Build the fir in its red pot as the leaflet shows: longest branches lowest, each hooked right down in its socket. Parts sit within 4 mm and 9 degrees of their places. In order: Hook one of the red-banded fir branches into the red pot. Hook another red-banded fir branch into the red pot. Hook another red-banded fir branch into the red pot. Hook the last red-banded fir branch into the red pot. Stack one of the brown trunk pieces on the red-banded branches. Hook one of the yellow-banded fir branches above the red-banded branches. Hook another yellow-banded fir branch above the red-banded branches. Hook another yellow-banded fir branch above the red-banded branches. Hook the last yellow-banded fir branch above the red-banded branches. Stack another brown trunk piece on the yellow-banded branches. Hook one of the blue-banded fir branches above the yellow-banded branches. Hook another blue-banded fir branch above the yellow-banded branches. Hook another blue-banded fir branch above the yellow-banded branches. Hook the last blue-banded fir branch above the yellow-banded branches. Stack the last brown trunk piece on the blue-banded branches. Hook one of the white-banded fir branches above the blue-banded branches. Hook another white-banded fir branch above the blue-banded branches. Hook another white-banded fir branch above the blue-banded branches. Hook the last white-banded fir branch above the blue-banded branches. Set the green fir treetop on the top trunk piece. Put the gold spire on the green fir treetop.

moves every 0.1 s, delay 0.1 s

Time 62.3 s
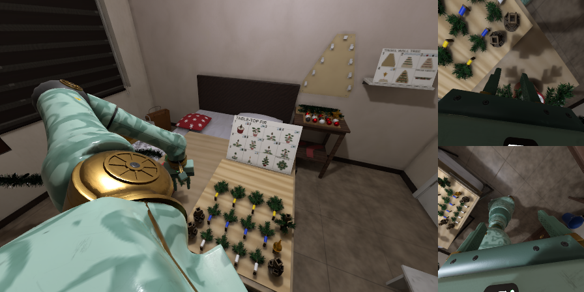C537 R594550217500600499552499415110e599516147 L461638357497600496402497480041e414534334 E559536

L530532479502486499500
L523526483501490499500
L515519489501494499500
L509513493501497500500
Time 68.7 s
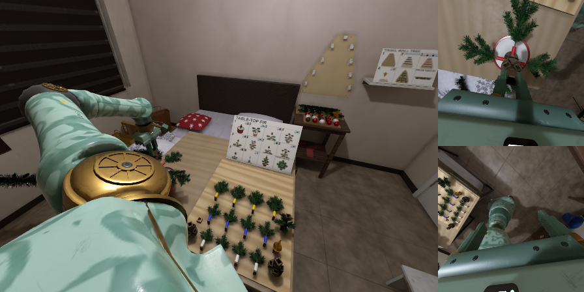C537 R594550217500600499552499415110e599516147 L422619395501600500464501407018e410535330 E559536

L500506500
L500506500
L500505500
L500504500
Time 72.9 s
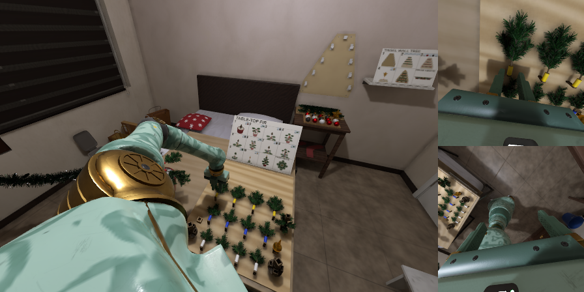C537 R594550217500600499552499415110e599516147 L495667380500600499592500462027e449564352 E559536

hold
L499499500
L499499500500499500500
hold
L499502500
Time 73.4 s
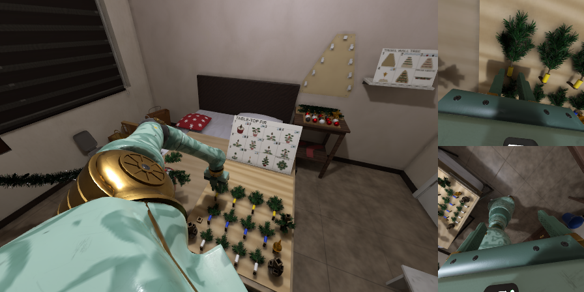C537 R594550217500600499552499415110e599516147 L495667381500600500592500462027e449564352 E559536

L499508499
L499513499500499500500
L500516499
L500517499
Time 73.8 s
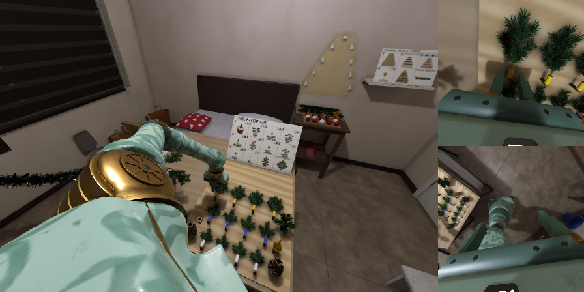C537 R594550217500600499552499415110e599516147 L495670380500600499593500463027e450566352 E559536

L499515499
L500510500
hold
L500501500
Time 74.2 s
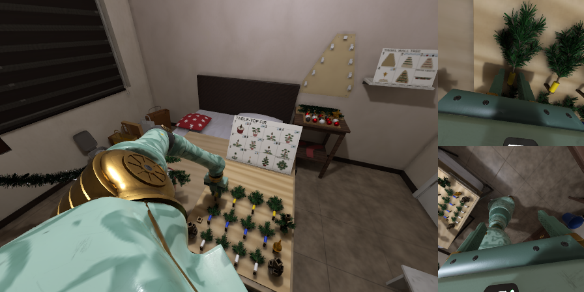C537 R594550217500600499552499415110e599516147 L495677380500600499593500463027e453571351 E559536

L499500500501500500472
hold
hold
L500499500
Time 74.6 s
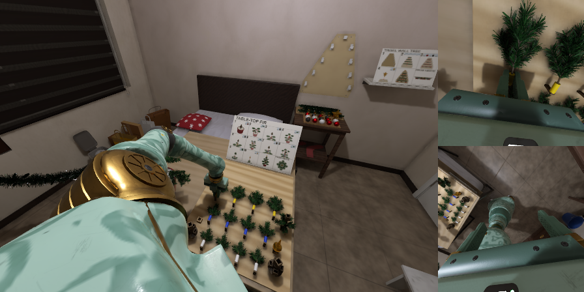C537 R594550217500600499552499415110e599516147 L495677380500600500593500463010e453571351 E559536

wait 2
L500492500
L500483500
L499469500500502500500
L496457501500505500500
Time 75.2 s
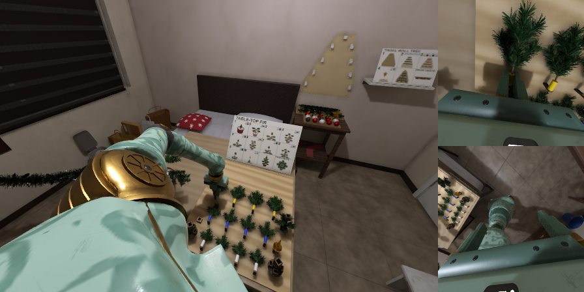C537 R594550217500600499552499415110e599516147 L495673380500600500593500463010e451568351 E559536

L490448503499509500500
L485444504499512499500
L478444506500515499500
L472446508500516500500
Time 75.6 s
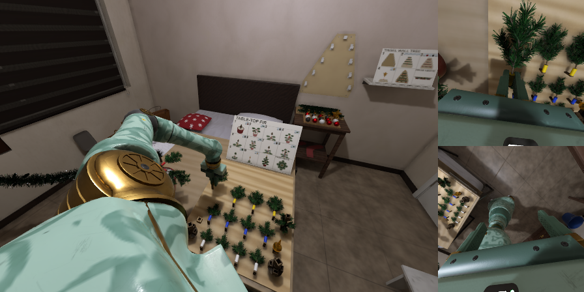C537 R594550217500600499552499415110e599516147 L491653382501600500588499452010e440555351 E559536

L466450510500516500500
L462454512500515500500
L457459513500515500500e473475482
L453463514500516500500e474479480
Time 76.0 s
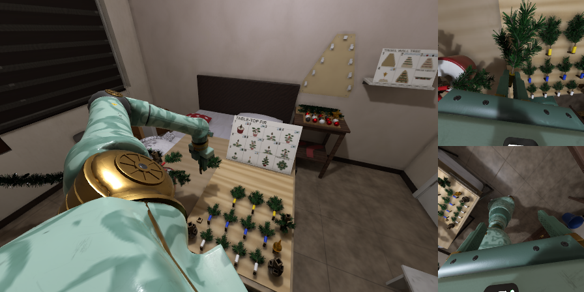C537 R594550217500600499552499415110e599516147 L477631386502600501575499434010e427541345 E559536

L450468516501516499500e477481480
L447472516501515499500e480484481
L446476517501515500500e483490483
L447481517501514500500e487496487
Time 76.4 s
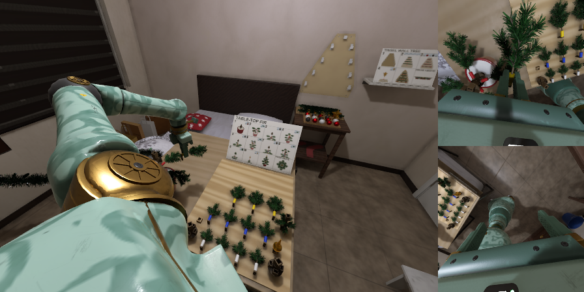C537 R594549217500600499552499415110e599516147 L456617392503600501558499418010e417533337 E559536

L452488515501512500500
L459493513501509501500
L472497509501506501500
L483500505
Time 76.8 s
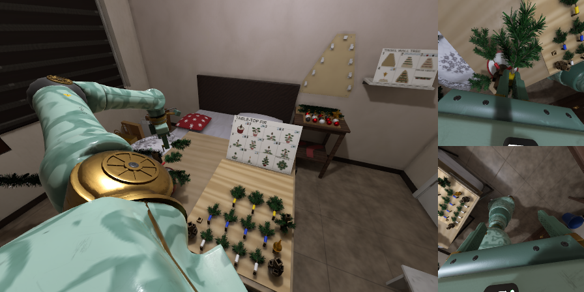C537 R594549217500600499552499415110e599516147 L436611398503600501542499409010e413532333 E559536

L492501502
hold
L500500500
hold
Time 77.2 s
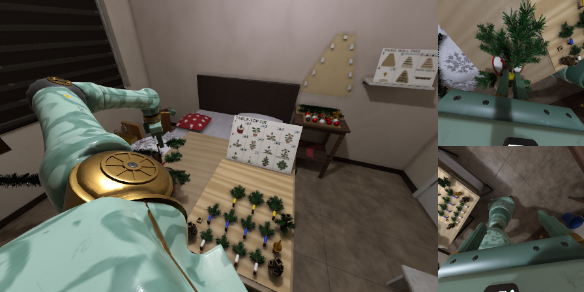C537 R594549217500600499552499415110e599516147 L431611399503600501540500408010e413532333 E559536

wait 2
L499507499499500501500
L497515499
L497522499499500502500
L498524499
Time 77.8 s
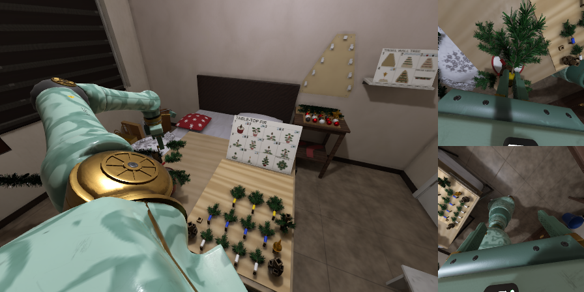C536 R594549217500600499552499415110e599516147 L431614399502600500540499408010e414533334 E559536

L499520499
L499514500
L499512500
L500511500
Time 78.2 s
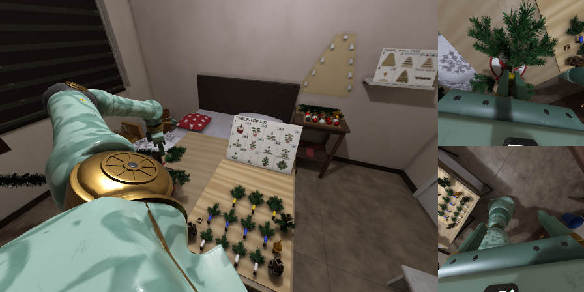C537 R594549217500600499552499415110e599516147 L430623399501600500540499408010e416536336 E559536

L500510499
L500508500
hold
hold
